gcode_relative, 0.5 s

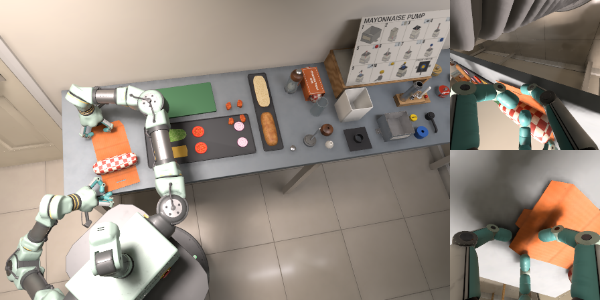R 550 -281 9, -11 6 -99, -88 47 12, 48, tips 0 -32 133, 28 16 132, -28 16 132. L 311 -123 16, -17 -64 -75, 19 72 -67, 9, tips 0 0 146, 16 -10 108, -17 -9 108. Base. Camera -150 -101 1374, 17 -32 -93, -75 -65 9

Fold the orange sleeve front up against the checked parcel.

T1 G91 G1 X-4.5 Y0.7 Z-3.8 A0.0 B0.0 C0.0 S48.2
T2 G91 G1 X3.2 Y-0.9 Z-4.2 A3.7 B-1.1 C-0.7 S9.8
